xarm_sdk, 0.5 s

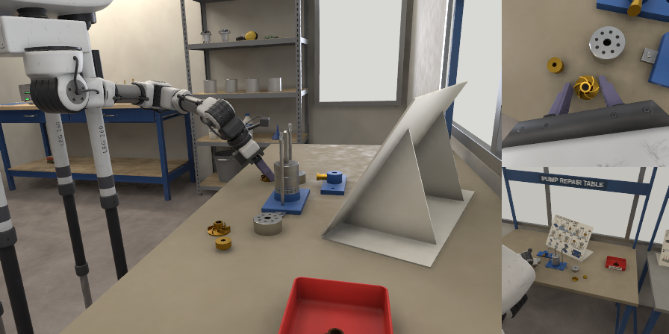R 612 372 17, 37 44 -82, 78 -63 1, 50. Base. Camera 1200 -474 322, -59 76 -26, 80 60 -5
arm.set_servo_cartesian([611.7, 371.7, 17.1, 179.6, -35.3, 51.1])
arm.set_gripper_position(390)
base.move(0.0, 0.0, 0.0)

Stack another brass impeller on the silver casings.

arm.set_servo_cartesian([611.9, 370.9, 42.1, 179.6, -35.3, 49.6])
arm.set_gripper_position(266)
base.move(-0.1, 0.1, 0.0)
